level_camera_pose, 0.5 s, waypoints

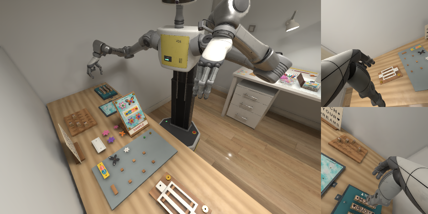R -563 483 1066, 6 100 6, -78 8 -62, 60, tips 13 15 134, 25 94 135, 7 88 135, -11 43 71. L 140 238 410, 0 100 0, 52 0 85, 104, tips 9 10 133, 25 -112 135, 7 -113 135, -11 -113 131. Base. Camera 712, -3 63 78, 100 4 0
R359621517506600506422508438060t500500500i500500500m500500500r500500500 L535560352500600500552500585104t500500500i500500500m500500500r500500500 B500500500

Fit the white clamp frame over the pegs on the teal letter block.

R359602516504600504420506440046t501503500i501490500m500492500 L535559352500600500552500585104
